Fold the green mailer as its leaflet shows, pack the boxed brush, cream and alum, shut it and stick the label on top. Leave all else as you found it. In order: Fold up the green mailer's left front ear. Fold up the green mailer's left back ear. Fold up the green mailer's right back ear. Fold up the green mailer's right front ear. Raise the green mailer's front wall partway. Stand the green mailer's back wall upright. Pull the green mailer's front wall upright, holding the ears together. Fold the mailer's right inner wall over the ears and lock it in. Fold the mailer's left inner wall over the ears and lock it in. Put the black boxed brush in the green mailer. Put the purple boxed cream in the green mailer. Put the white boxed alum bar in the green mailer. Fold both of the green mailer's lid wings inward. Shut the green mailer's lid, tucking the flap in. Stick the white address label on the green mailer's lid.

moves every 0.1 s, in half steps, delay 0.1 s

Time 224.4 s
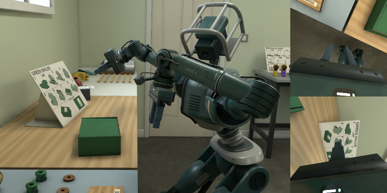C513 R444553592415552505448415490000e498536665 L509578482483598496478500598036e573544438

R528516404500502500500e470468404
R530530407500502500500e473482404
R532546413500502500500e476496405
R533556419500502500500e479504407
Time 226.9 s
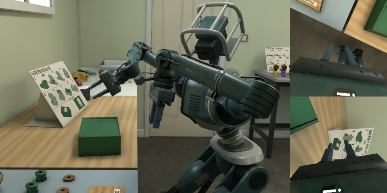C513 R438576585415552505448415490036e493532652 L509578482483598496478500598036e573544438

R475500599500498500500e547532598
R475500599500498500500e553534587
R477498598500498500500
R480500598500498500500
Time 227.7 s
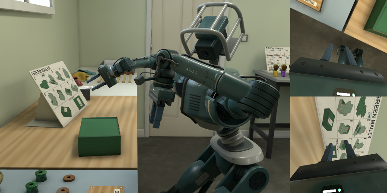C513 R430577629414552501449415488036e517552689 L509578482483598496478500598036e573544438

R494508602500498500500
R494510602500498500500
R492510600500498500500
R495510601500498500500
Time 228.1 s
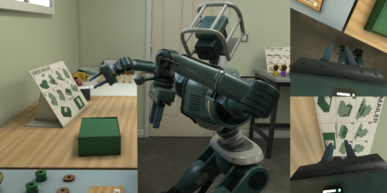C513 R429579652414552499449415487036e532564697 L509578482483598496478500598036e573544438

R495508601500498500500
R495510601501498502500e535536504
R492508600501496502500e527534502
R492508600
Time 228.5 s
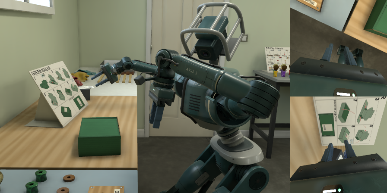C513 R428581677414551497450415486036e544574699 L509578482483598496478500598036e573544438

R495510601502498499500
R495510601502498499500
R495508601
R495510601500498500500e490502499
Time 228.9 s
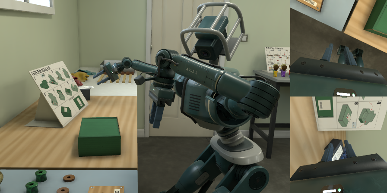C513 R427583697415552495449415485036e546576700 L509578482483598496478500598036e573544438

R494510602500496500500
R492510600
R490516597503498501500
R486524590503498501500
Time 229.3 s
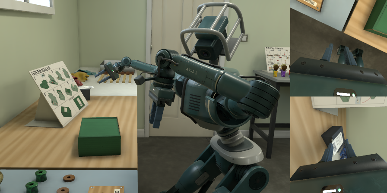C513 R426586720415552493450415484036e543574699 L509578482483598496478500598036e573544438

R477538558
R469548526500500500500
R479536508
hold
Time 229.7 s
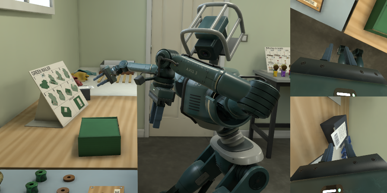C513 R421595730415552492450415483036e534566697 L509578482483598496478500598036e573544438

R500500500
hold
hold
hold
hold
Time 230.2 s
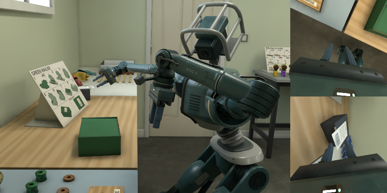C513 R421595731415552493450415483036e533566697 L509578482483598496478500598036e573544438

R488514500
R476524498
R468522498e458492485
R467514496e458500485
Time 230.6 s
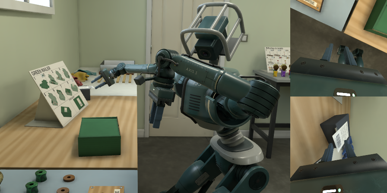C513 R418598730415552492450415483036e529564696 L509578482483598496478500598036e573544438

R479508496
hold
hold
hold
hold
